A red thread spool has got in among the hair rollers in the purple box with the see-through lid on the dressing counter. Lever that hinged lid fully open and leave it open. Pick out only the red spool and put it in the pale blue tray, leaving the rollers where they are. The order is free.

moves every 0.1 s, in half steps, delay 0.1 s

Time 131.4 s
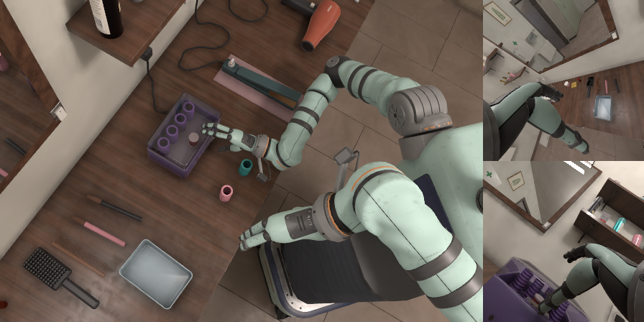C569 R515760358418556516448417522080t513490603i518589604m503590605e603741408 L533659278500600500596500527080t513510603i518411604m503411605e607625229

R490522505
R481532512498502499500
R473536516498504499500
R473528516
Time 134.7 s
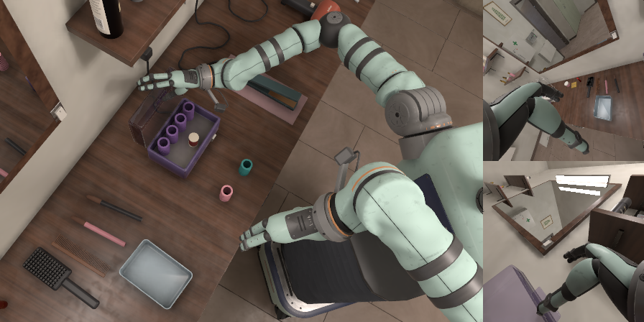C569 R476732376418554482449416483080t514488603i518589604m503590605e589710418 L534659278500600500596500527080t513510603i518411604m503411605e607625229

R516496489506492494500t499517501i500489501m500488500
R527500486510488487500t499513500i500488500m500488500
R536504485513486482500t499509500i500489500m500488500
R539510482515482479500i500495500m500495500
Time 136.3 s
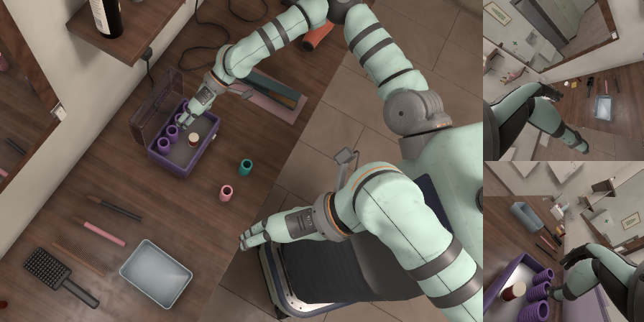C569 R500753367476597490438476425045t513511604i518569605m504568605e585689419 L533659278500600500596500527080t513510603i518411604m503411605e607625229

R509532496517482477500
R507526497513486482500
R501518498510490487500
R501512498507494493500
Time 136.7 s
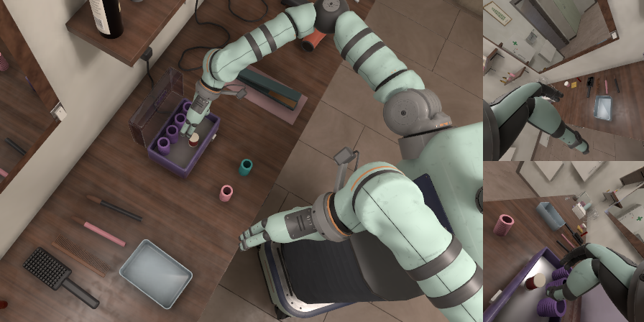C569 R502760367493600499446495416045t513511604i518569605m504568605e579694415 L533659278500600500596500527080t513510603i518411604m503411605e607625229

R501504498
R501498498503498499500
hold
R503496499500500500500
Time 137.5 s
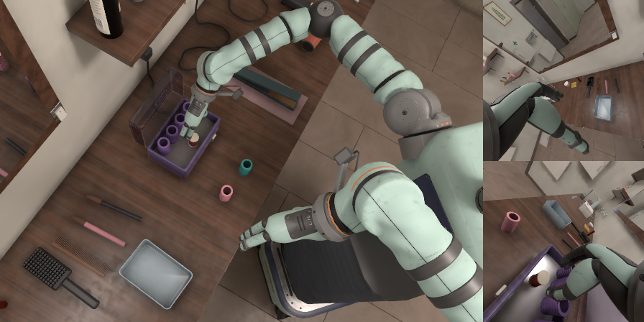C569 R502762367497600502449500414045t513511604i518569605m504568605e577696414 L533659278500600500596500527080t513510603i518411604m503411605e607625229

R505532492499498502500e493516493
R505536492
R504534493
R504532498
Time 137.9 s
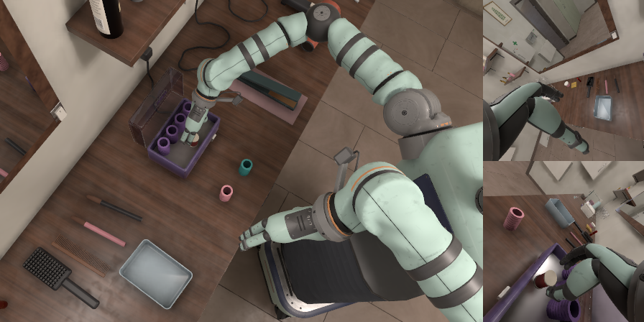C569 R503770365497600501449500414045t513511604i518569605m504568605e576699413 L533659278500600500596500527080t513510603i518411604m503411605e607625229

R504526498
R504520498
R504514498
R501508498
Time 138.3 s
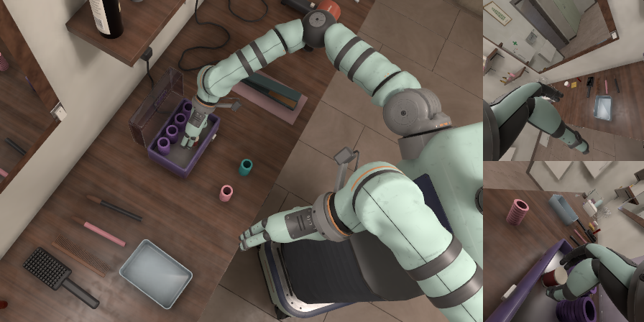C569 R503776365497600501449500414045t513511604i518569605m504568605e576703412 L533659278500600500596500527080t513510603i518411604m503411605e607625229

R501502498
R503498499
hold
hold
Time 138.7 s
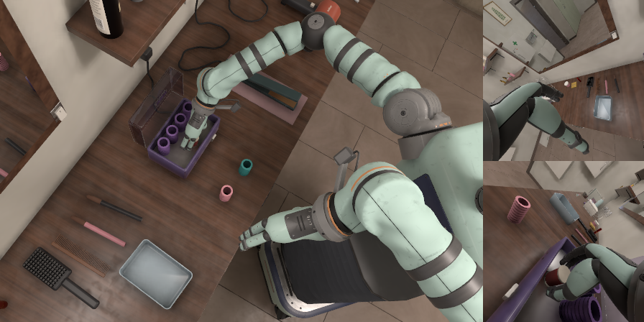C569 R503778365497600502449500414045t513511604i518569605m504568605e575704411 L533659278500600500596500527080t513510603i518411604m503411605e607625229

Rt500503500i500497500m500497500
Rt500509500i500492500m500492500
Rt500512500i500488500m500488500
Rt500511500i500488500m500488500
Rt500505500i500494500m500495500
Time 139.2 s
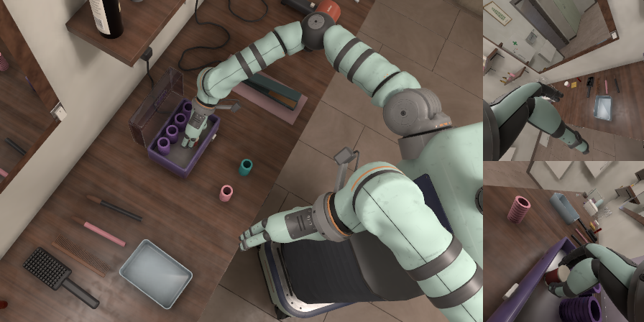C569 R503778365497600502449500414027t513519605i518559605m504559605e575704411 L533659278500600500596500527080t513510603i518411604m503411605e607625229

Rt500504499i500498499m500501499
Rt501511497i500495498m500500499
Rt501516495i500491497m500497498
Rt501514496
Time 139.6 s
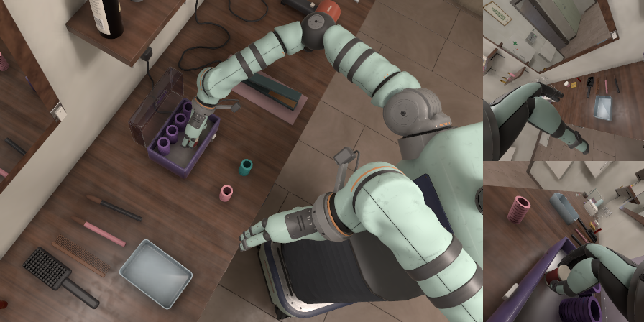C569 R503778365497600502449500414024t513521604i518558605m503558605e575704411 L533659278500600500596500527080t513510603i518411604m503411605e607625229

Rt501514496i499488497m500494498
hold
Rt502514496
hold
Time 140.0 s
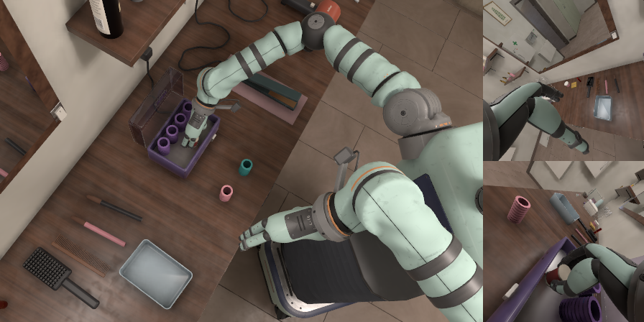C569 R503778365497600502449500414022t512522604i518558605m503557604e575704411 L533659278500600500596500527080t513510603i518411604m503411605e607625229

R501494498
R501482498
R504464498
R504442493
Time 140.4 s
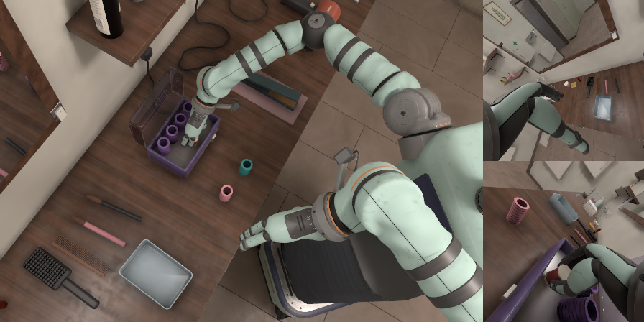C569 R503776365497600502449500414022t513522604i518558605m503557604e575703411 L533659278500600500596500527080t513510603i518411604m503411605e607625229

R502426485
R501424461500502500500
R500432432500506500500
R499452412500508500500
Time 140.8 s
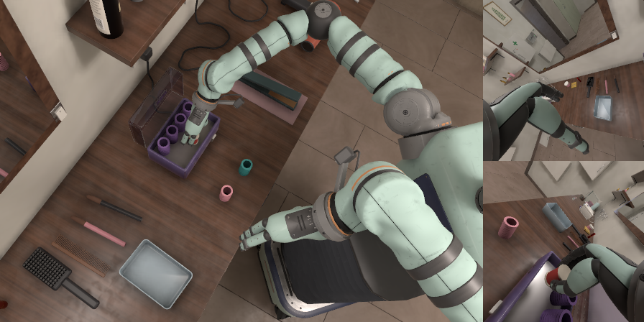C569 R503761359496600502448500414022t513522604i518558605m503557604e576696413 L534659278500600500596500527080t513510603i518411604m503411605e607625229

R496470401500510500500
R494482397500512500500
R494490397498514499500
R494494397498514499500e452510444
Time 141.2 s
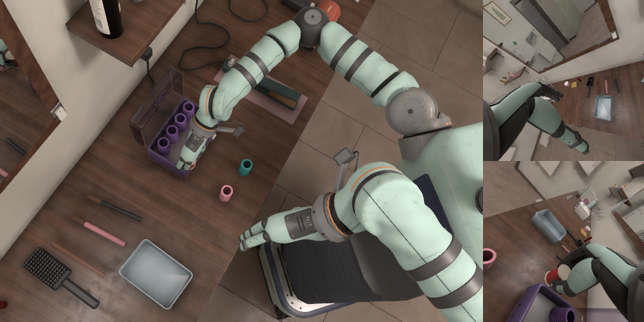C569 R501756338497600503441500419022t513522604i518558605m503557604e568694406 L533659278500600500596500527080t513510603i518411604m503411605e607625229

R491496398499512502500
R489500397499512502500
R489502397500514500500
R486504397500514500500
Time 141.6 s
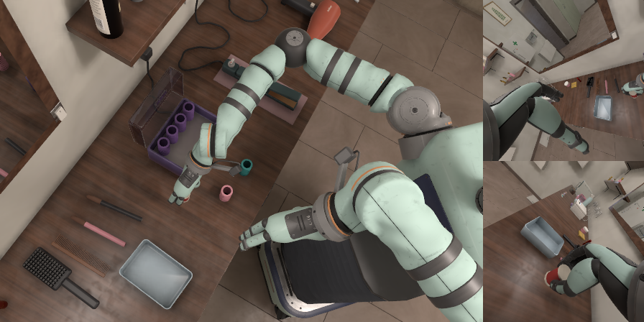C569 R498756315498600502434500425022t513522604i518558605m503557604e557697393 L533659278500600500596500527080t513510603i518411604m503411605e607625229

R484506398499512502500
R483508400499512502500
R482512401499514502500
R478516404499514502500
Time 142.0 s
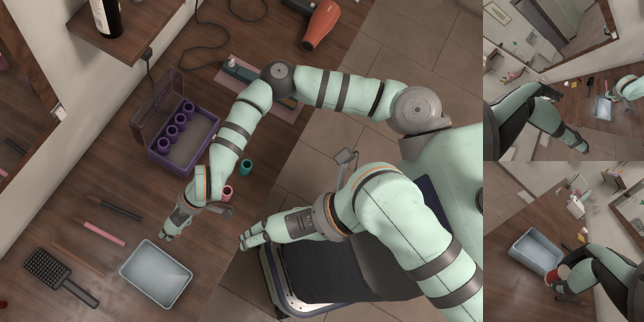C569 R493759293498600502427500432022t513522604i518558605m503557604e549702373 L533659278500600500596500527080t513510603i518411604m503411605e607625229

R476522407502514501500
R476530421502512501500
R478534437499508502500
R485532460499506502500
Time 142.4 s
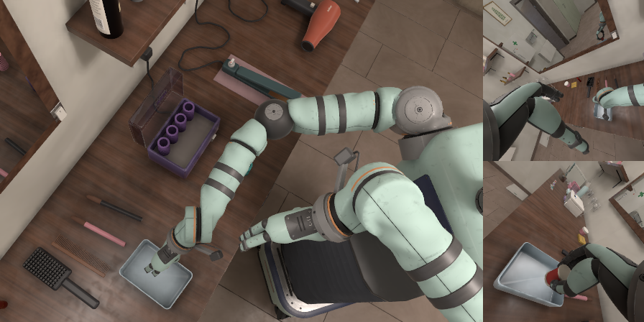C569 R487765274498600503421501439022t513522604i518558605m503557604e547706350 L533659278500600500596500527080t513510603i518411604m503411605e607625229

R493526481499504502500
R499520494
R500512500
R502506501
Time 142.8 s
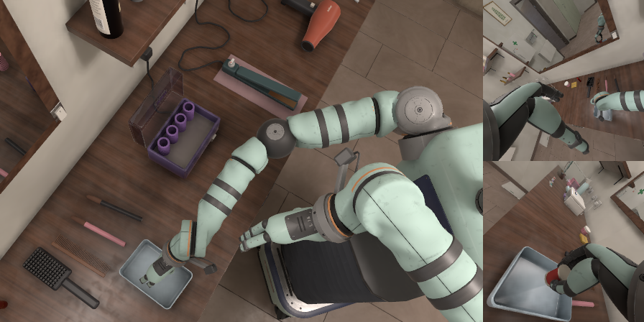C569 R485770270498600503420500440022t513522604i518558605m503557604e549710340 L534659278500600500596500527080t513510603i518411604m503411605e607625229

hold
hold
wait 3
R503496502
R505496503
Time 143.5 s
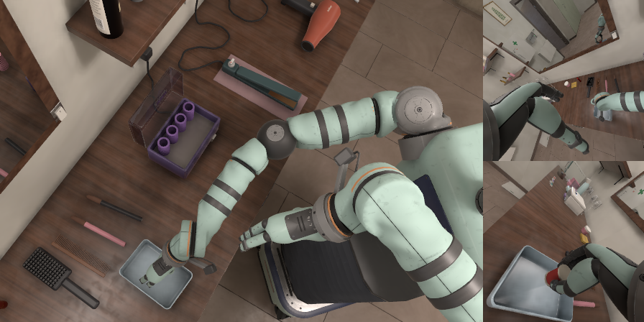C569 R485771270498600503420500440022t513522604i518558605m503557604e549711340 L533659278500600500596500527080t513510603i518411604m503411605e607625229

Rt501514496i499488497m501496500
hold
hold
hold
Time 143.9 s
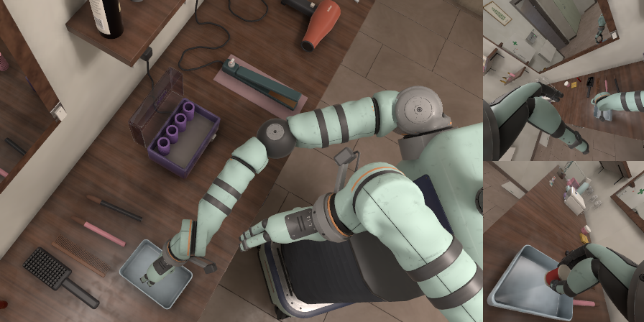C569 R485771270498600503420500441022t513522604i518558605m503557605e549711341 L533659278500600500596500527080t513510603i518411604m503411605e607625229

R503510499
R503526499
R503538499
R503542499
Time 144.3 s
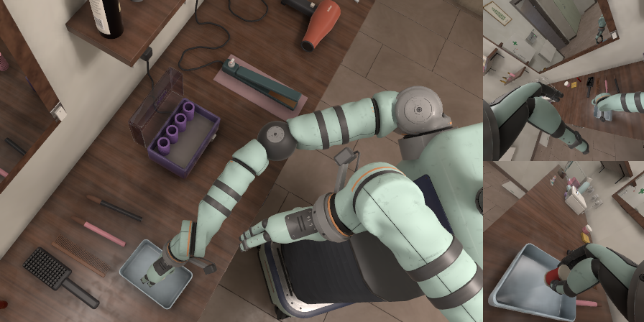C569 R485774270498600503420500441022t513522604i518558605m504557606e550712339 L533659278500600500596500527080t513510603i518411604m503411605e607625229

R503540502
R504532500
R504524500
R503520502
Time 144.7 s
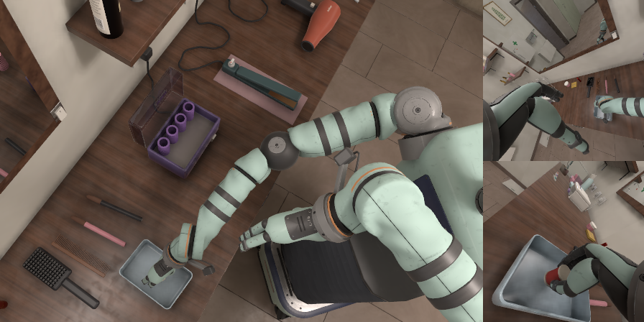C569 R485784270498600503420500440022t513522604i518558605m504557606e552717335 L533659278500600500596500527080t513510603i518411604m503411605e607625229

R503514502
R504508500
R503502499
hold
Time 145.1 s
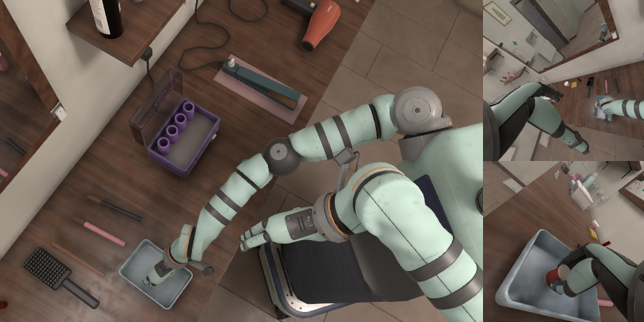C569 R485788270498600503420500441022t513522604i518558605m504557606e554719333 L533659278500600500596500527080t513510603i518411604m503411605e607625229

R504496500
hold
Rt501511498i500491498
Rt500504499i500497499m500499499
R504498500t500499500i500501500m500501500
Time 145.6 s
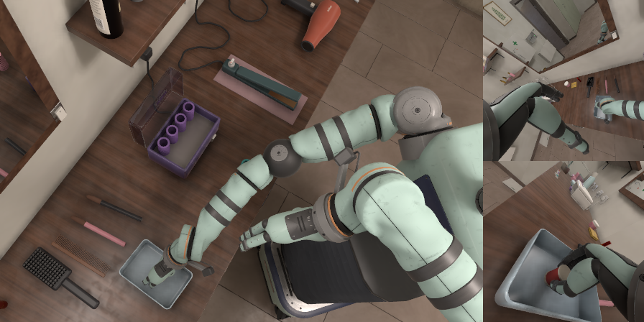C569 R485788270498600503420500441023t513522604i518558605m504557606e554719332 L533659278500600500596500527080t513510603i518411604m503411605e607625229

Ri500502500m500502500
R504494500t500499500i500502500m500502500
Rt500498500i500503500m500503500
R503490502t500494500i500505500m500506500
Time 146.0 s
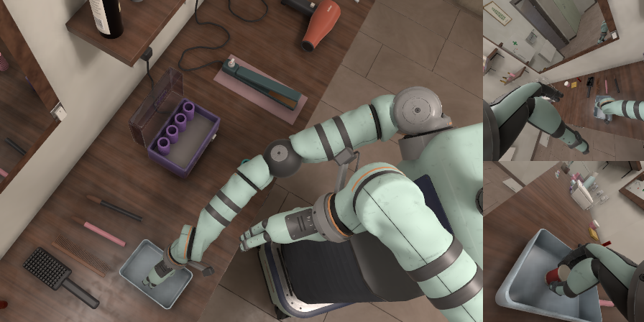C569 R485788270498600503420500441027t513520604i518560605m504559605e554719332 L534659278500600500596500527080t513510603i518411604m503411605e607625229

R503480502t500489500i500510500m500511500
R503470502t500489500i500510500m500511500
R504456500t500492500e484476518
R504442500
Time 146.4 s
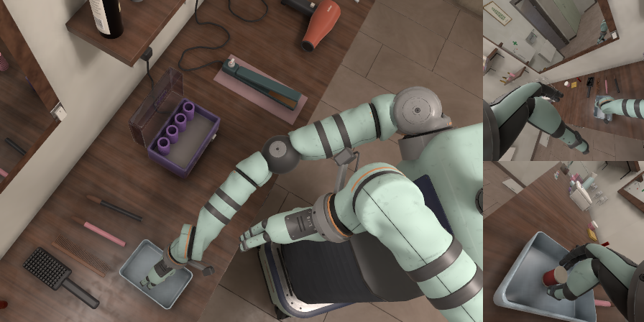C569 R485785270497600503420500441045t512511604i518569605m504569605e553718335 L533659278500600500596500527080t513510603i518411604m503411605e607625229

R503426502
R504416500
R503420499
R503432499
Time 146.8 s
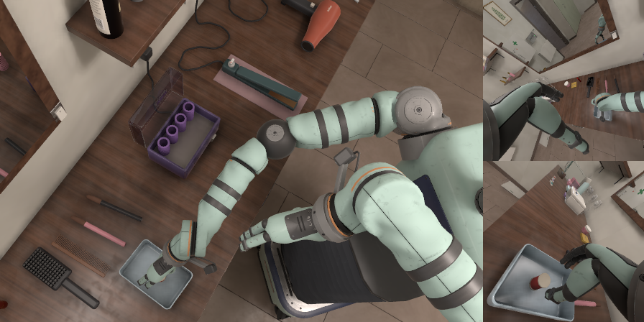C569 R485770270497600503420499441052t512507604i518572605m504572605e549710341 L533659278500600500596500527080t513510603i518411604m503411605e607625229

R503450499
R504468500
R503482499
R503492499
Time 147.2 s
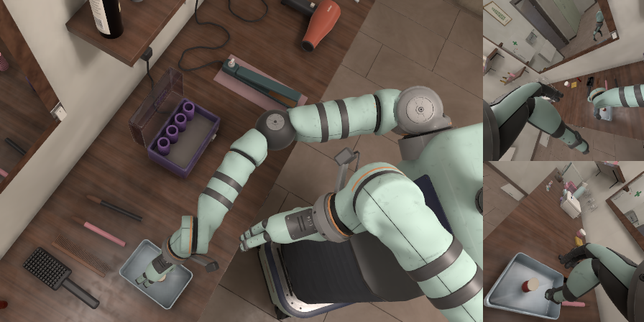C569 R485760270497600503420500441052t512507604i518572605m504572605e547705344 L534659278500600500596500527080t513510603i518411604m503411605e607625229

hold
hold
hold
hold
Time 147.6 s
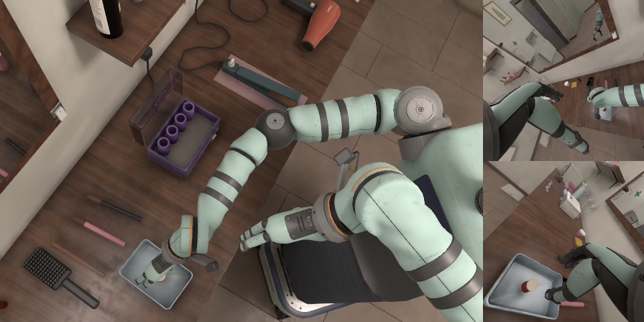C569 R485759270498600503420500441052t512507604i518572605m504572605e547704344 L533659278500600500596500527080t513510603i518411604m503411605e607625229

hold
hold
hold
hold
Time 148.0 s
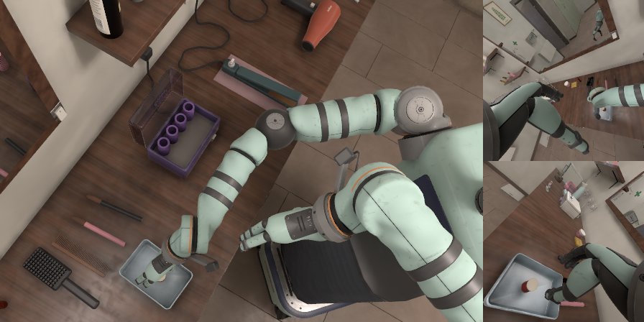C569 R485759270498600503420500441052t512507604i518572605m504572605e547704344 L533659278500600500596500527080t513510603i518411604m503411605e607625229

done
